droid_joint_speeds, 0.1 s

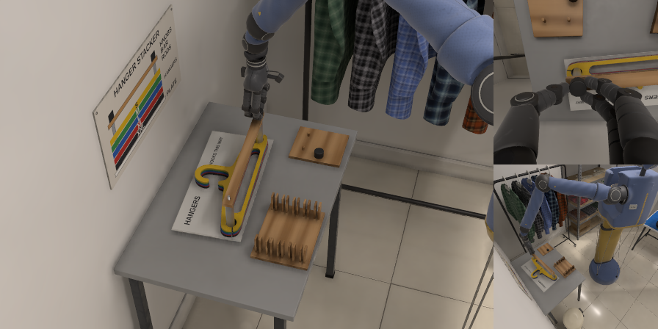R joints 30 108 -108 78 -16 27 51, 35 -1073 948, -1 0 -100, 90 45 0, 20, tips 0 -21 176, 15 24 178, -15 20 177. Torso joints 926. Base. Camera 1211 302 2504, -45 -55 -71, -75 66 -3

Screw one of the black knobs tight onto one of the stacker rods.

[0.53, 0.07, -0.22, 0.01, -0.30, -0.08, 1.83, 0.96, 0.000, 0.000, 0.000, 0.000, 0.000, 0.000, 0.000, 0.000, 0.000, -0.001, 0.000, 0.000, 0.00]
